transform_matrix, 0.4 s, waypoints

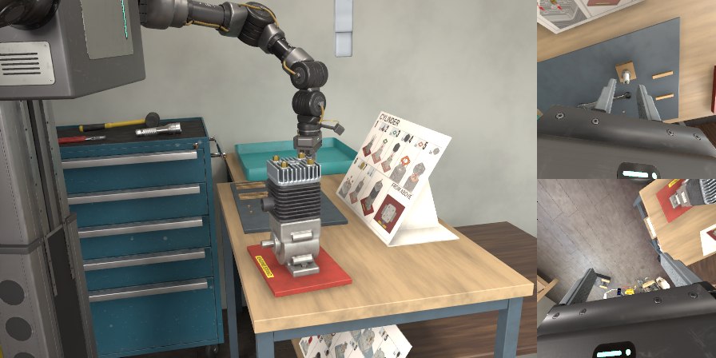R 585 -294 497, 0 0 -100, 0 100 0, 110. L 513 405 114, 1 0 -100, -22 -98 0, 35. Base. Camera 567 -980 518, -12 95 -29, 99 12 -4
right matrix: -1.000 0.000 0.000 0.585 0.000 1.000 0.000 -0.294 0.000 0.000 -1.000 0.497; gripper: 0.110
left matrix: 0.976 -0.220 0.006 0.513 -0.220 -0.976 -0.003 0.405 0.006 0.001 -1.000 0.114; gripper: 0.035
base: 0.000 0.000 0.000

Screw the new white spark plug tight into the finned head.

right matrix: -1.000 0.000 0.000 0.585 0.000 1.000 0.000 -0.293 0.000 0.000 -1.000 0.497
left matrix: 0.965 -0.264 -0.001 0.512 -0.264 -0.965 0.002 0.405 -0.002 -0.002 -1.000 0.051
